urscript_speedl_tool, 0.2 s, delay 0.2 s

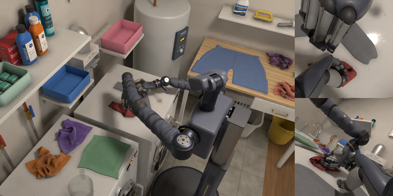R 10 1311 1319, -66 70 -28, -64 -72 -26, 41, tips 15 19 125, 21 75 126, 4 75 125, -13 75 122, -28 77 109. L -37 1336 1210, 10 59 -80, 7 -80 -59, 3, tips 16 -40 124, 21 -58 125, 5 -58 125, -13 -52 122, -27 -54 109. Base. Camera 2224, 4 71 70, 100 -6 0

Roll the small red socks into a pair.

speedl(in_tool([0.000, 0.000, 0.000, 0.00, 0.00, 0.00]), a=5) # right
rq_move(146) # right
set_thumb([0.000, 0.000, 0.000]) # right
set_index([0.000, 0.000, 0.000]) # right
set_middle([0.000, 0.000, 0.000]) # right
set_ring([0.000, 0.000, 0.000]) # right
set_little([0.000, 0.000, 0.000]) # right
speedl(in_tool([-0.001, -0.017, -0.009, 0.20, -0.01, -0.01]), a=5) # left
rq_move(223) # left
set_thumb([-0.005, 0.025, 0.005]) # left
set_index([0.002, -0.016, 0.002]) # left
set_middle([-0.005, -0.010, 0.000]) # left
set_ring([0.000, -0.011, 0.000]) # left
set_little([0.000, -0.008, 0.000]) # left
set_base([0.000, 0.000, 0.00])
